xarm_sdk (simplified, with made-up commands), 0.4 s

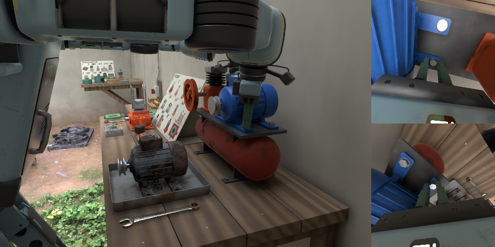R 571 -99 190, 1 15 -99, -60 -79 -12, 18. L 656 71 190, 0 -17 -99, 7 98 -17, 22. Base. Camera 185 -695 378, 32 91 -26, 94 -34 -2
right.set_servo_cartesian([570.8, -98.9, 190.1, -172.8, 4.9, -36.8])
right.set_gripper_position(138)
left.set_servo_cartesian([655.9, 71.0, 190.2, -170.4, 0.7, 176.3])
left.set_gripper_position(173)
base.move(0.0, 0.0, 0.0)

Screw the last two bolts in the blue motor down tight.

right.set_servo_cartesian([570.0, -99.3, 190.1, -173.3, 6.1, -42.8])
right.set_gripper_position(194)
left.set_servo_cartesian([656.1, 70.3, 189.6, -170.1, 2.2, 170.3])
left.set_gripper_position(195)
base.move(0.1, 0.0, 0.0)
